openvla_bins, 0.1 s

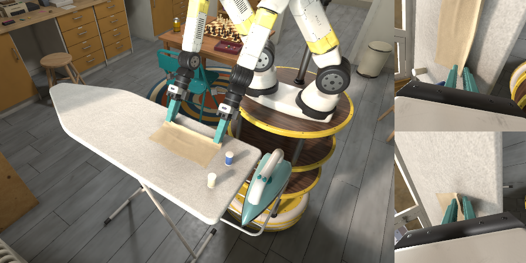R -117 -55 1104, -32 93 18, 44 -2 90, 16. L 83 33 1008, -32 93 19, 44 -3 90, 16. Camera 1609, 0 -74 -67

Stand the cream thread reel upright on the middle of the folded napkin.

128 124 125 133 129 126 38 129 123 124 132 129 126 37
